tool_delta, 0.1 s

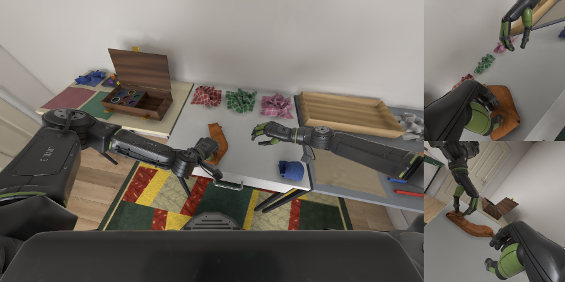R 200 510 358, -45 87 22, -77 -50 39, 24, tips 15 27 124, 21 66 125, 4 66 125, -13 67 122, -27 68 110. L 4 544 308, 12 97 22, -47 25 -84, 14, tips 15 -33 124, 21 -62 125, 4 -62 125, -13 -60 121, -28 -62 109. Base. Head 0 55. Camera 1362, 0 82 57, 100 0 0

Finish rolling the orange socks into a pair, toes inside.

R500500500t500500500i501500500r500500500l500500500 L499509499495500500490t501491497i500505499m500503498r500498500l501498500 B500500500 E499500
